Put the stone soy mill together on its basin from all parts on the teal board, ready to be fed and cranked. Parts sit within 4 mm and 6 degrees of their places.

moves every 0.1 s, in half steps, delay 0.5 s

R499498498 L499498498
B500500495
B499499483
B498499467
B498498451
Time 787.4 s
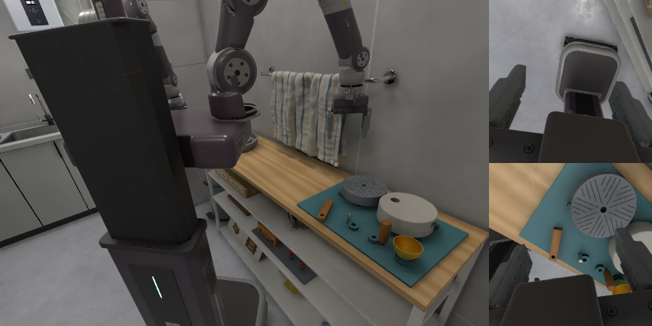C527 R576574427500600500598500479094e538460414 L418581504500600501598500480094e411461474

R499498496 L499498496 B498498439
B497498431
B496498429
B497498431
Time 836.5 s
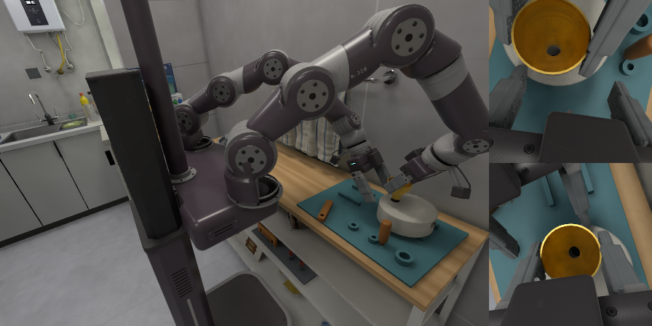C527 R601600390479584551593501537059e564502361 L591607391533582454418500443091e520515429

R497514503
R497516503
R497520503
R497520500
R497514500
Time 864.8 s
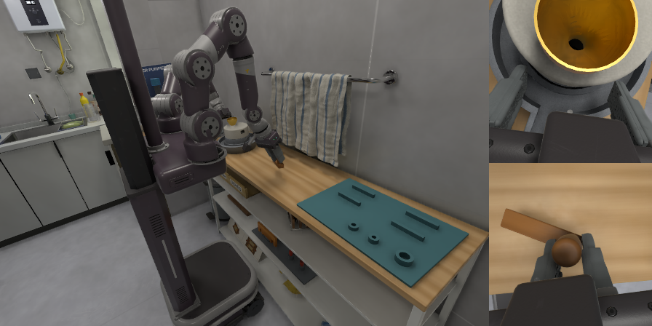C527 R524606463539591514564485425026e489486444 L467609577536582455422500438091e433507564

R460482616514482504500
R460482613512484505500
R462482606512486505500
R466484592510490505500
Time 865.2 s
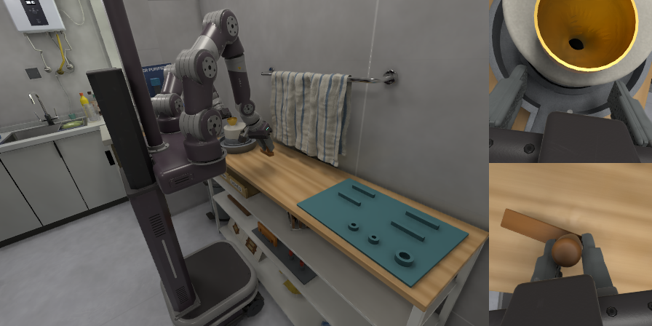C527 R516603487536590525578486439026e483485453 L467609577536582455422500438091e433507564

R470486576508492503500
R479490552505494503500
R486494530504496502500
R495496512
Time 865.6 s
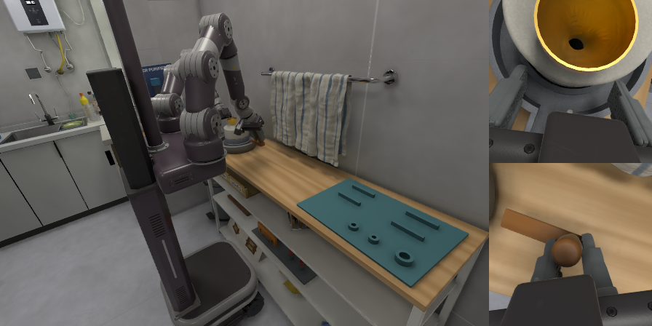C527 R508600511530588536585493448026e479487462 L467609577536582455422500438091e433507564

hold
hold
hold
hold
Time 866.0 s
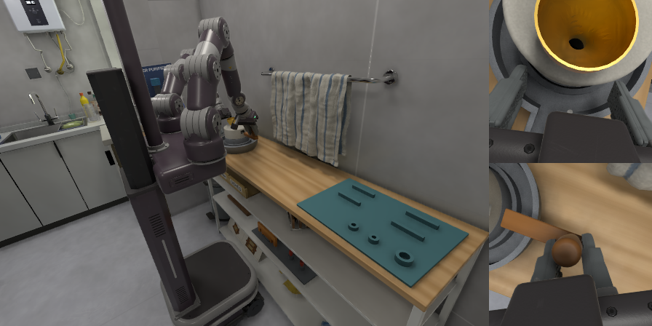C527 R501598527525587542588497453026e476488468 L467609577536582455422500438091e433507564

hold
R499498496
hold
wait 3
R499498498
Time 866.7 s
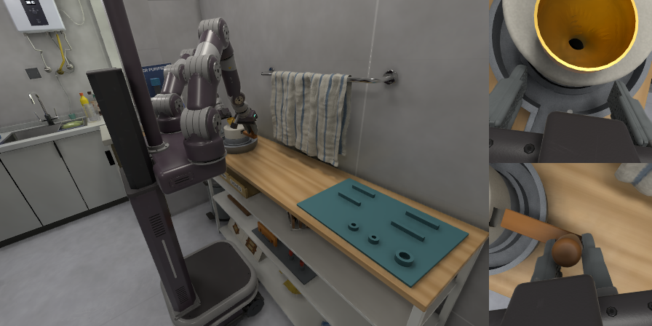C527 R501598529524587543589498454026e476488469 L467609577536582455422500438091e433507564

R497498500
R494498502 L499498496
R493498504498498501500
R491498505 L502498496
R492498507
R492496507 L502500496
R492496507
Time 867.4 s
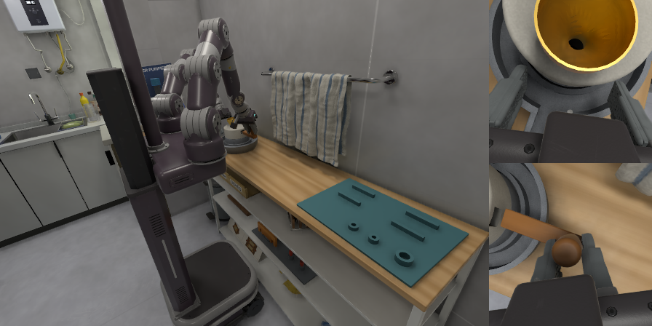C527 R500598529524587543589498454026e476488469 L467609577536582455422500438091e433507564

R492498507 L500498494
R494498508
R492498509503498500500 L500498494
R492496512
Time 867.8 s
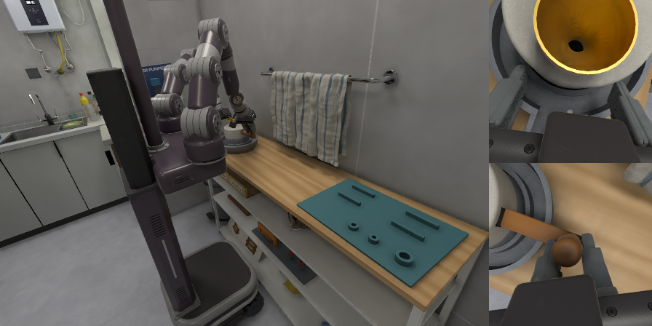C527 R499598531524587542589498455026e476488470 L467609577536582455422500438091e433507564

R491496511 L500498494
R489498512
R489498515503498503500
R489500518 L501500492
